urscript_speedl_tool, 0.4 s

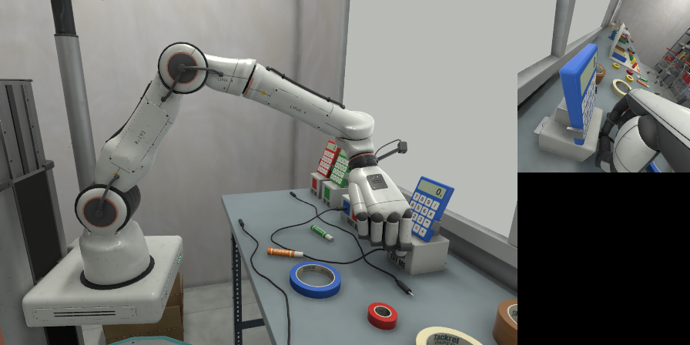R 292 365 631, 13 99 1, 6 0 -100, 0, tips 22 55 153, 26 80 156, 9 64 89, -15 61 79, -31 60 72. Base. Camera 401, 0 27 96, 100 0 0

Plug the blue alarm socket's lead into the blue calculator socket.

speedl(in_tool([-0.018, 0.009, 0.003, 0.02, -0.01, -0.20]), a=5)
rq_move(255)
set_thumb([0.000, 0.000, 0.000])
set_index([0.000, 0.000, 0.000])
set_middle([0.000, 0.000, 0.000])
set_ring([0.000, 0.000, 0.000])
set_little([0.000, 0.000, 0.000])
set_base([0.001, 0.000, 0.002])
